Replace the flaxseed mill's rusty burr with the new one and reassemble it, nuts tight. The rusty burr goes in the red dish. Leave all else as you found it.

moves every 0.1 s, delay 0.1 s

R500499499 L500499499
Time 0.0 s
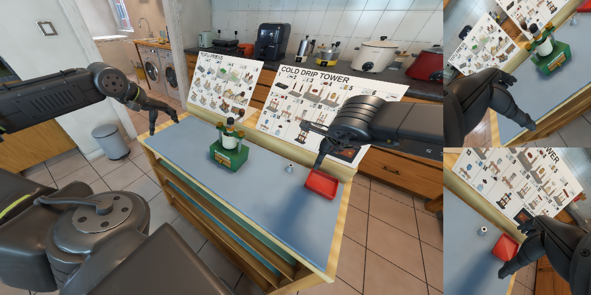C542 R574581329500600500565500576081t513490603i518589604m503590605r489590602l476588586e593520244 L450574359500600500435500424081t513510603i518411604m503411605r489410602l476412586e389537283 E540542

R500498499 L500497498
R500494498e500495501 L500493498e500494501
R500487498e500488500 L500487498e500487501
R500479498e500480501 L500480498e500479501
R500473498e499475501 L500473498e500475501
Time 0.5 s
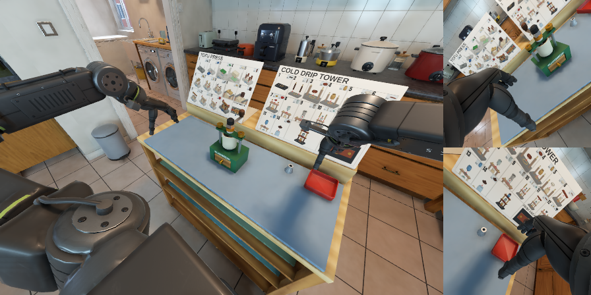C542 R574581328500600500565500576081t513490603i518589604m503590605r489590602l476588586e593520244 L450574359500600500435500424081t513510603i518411604m503411605r489410602l476412586e389537283 E540542

R500467499e499471500 L500467499e500473502
R500465499e499470500 L501465499e501472502
R500467499e499471500 L501467499e501472502
R500472498e500473500 L500472499e500473501
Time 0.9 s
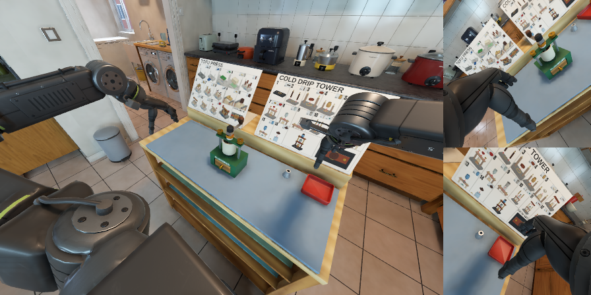C542 R574580329500600500565500576081t513490603i518589604m503590605r489590602l476588586e593520244 L450573359500600500435500424081t513510603i518411604m503411605r489410602l476412586e389537283 E540542

R501472498e500473500 L500471499e500473501
R501473498e500473501 L500473498e500473500
R500472499e499473501 L500472498e500472500
R500473499e499474501 L500472498e500473500
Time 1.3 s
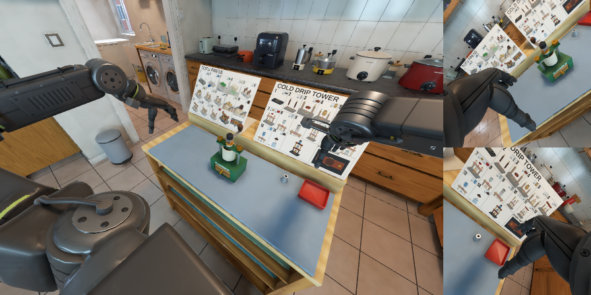C542 R574579328500600500565500576081t513490603i518589604m503590605r489590602l476588586e593520244 L450572359500600500435500424081t513510603i518411604m503411605r489410602l476412586e389537283 E540542

R500474499e499475501 L500473499e500474501
R500474498e500475501 L500474499e500475501
R500473498e500474501 L500473499e500474501
R500472498e500473501 L500472498e500473501
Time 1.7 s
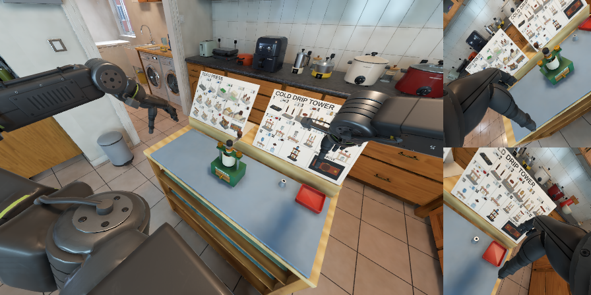C542 R574579329500600500565500576081t513490603i518589604m503590605r489590602l476588586e593520244 L450572359500600500435500424081t513510603i518411604m503411605r489410602l476412586e389537283 E540542

R500471498e500472501 L500471498e500472501
R500471498e500472501 L500471498e500471501
R500473498e500472501 L501472498e500471501
R500477499e500474502 L501476498e500471500
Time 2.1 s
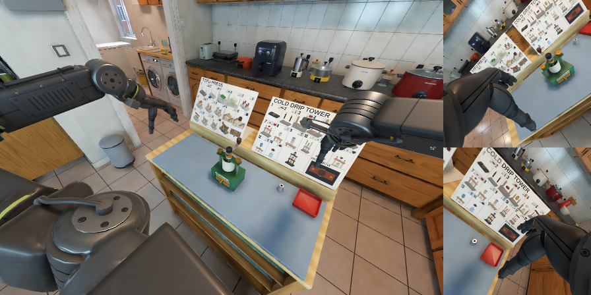C542 R574580328500600500565500576081t513490603i518589604m503590605r489590602l476588586e593520244 L450573359500600500435500424081t513510603i518411604m503411605r489410602l476412586e389537283 E540542

R500483499e500480502 L501482498e500477500
R500489499e500488501
R500495498 L500495498
hold
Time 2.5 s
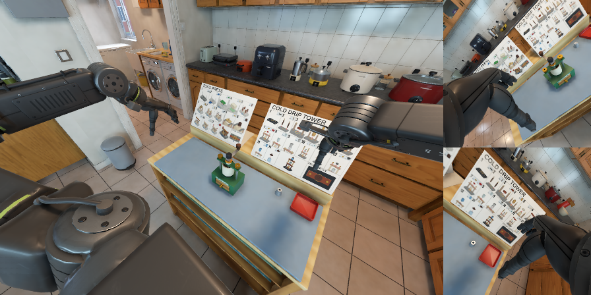C542 R574581329500600500564500576081t513490603i518589604m503590605r489590602l476588586e593520244 L450574359500600500435500424081t513510603i518411604m503411605r489410602l476412586e389537283 E540542

hold
B500501500
B500505500
B500511500
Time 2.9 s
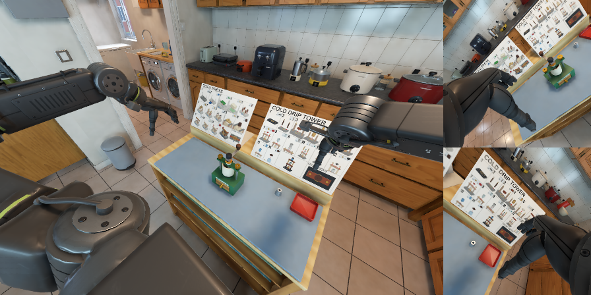C542 R574581328500600500565500576081t513490603i518589604m503590605r489590602l476588586e593520244 L450574359500600500435500424081t513510603i518411604m503411605r489410602l476412586e389537283 E540542

B500518500
B500524501
B499531501
L498500500 B499537501
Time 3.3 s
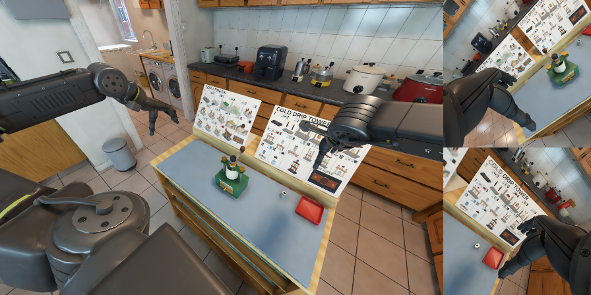C541 R573581329500600500564500576081t513490603i518589604m503590605r489590602l476588586e594520244 L450574359500600500435500424081t513510603i518411604m503411605r489410602l476412586e390537283 E540542

R499499499 B499542500
B499547501
B499552501
B499556501
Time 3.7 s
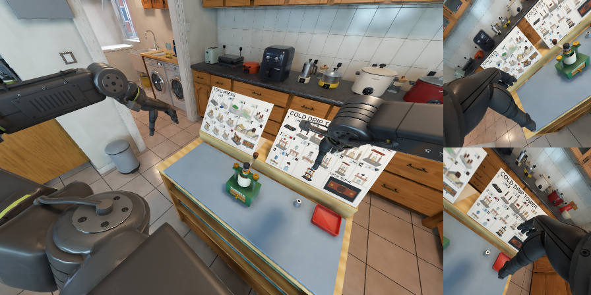C541 R573581329500600500564500576081t513490603i518589604m503590605r489590602l476588586e595520243 L450574359500600500435500424081t513510603i518411604m503411605r489410602l476412586e391537282 E540542

B500559501
B499561501
B499563501
B499564501
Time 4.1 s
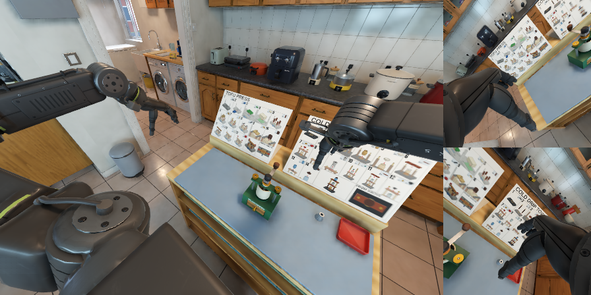C542 R574581329500600500565500576081t513490603i518589604m503590605r489590602l476588586e596520242 L450574359500600500435500424081t513510603i518411604m503411605r489410602l476412586e392537281 E540542

B499564502
B499564502
B499563501
B499561501
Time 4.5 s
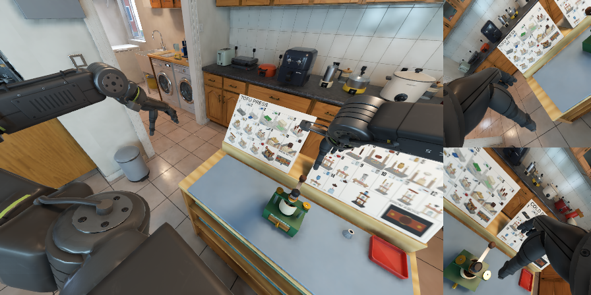C542 R574581329500600500565500576081t513490603i518589604m503590605r489590602l476588586e596520242 L450574359500600500435500424081t513510603i518411604m503411605r489410602l476412586e392537281 E540542

B499558501
B499555501
B499551501
B499547501
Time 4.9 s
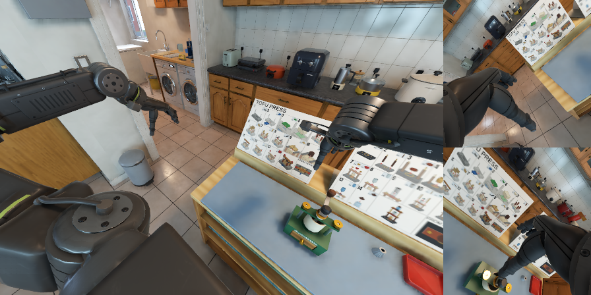C542 R574581328500600500565500576081t513490603i518589604m503590605r489590602l476588586e596520242 L450574359500600500435500424081t513510603i518411604m503411605r489410602l476412586e392537281 E540542

B500542501
B500536501
B500530501
B499523500
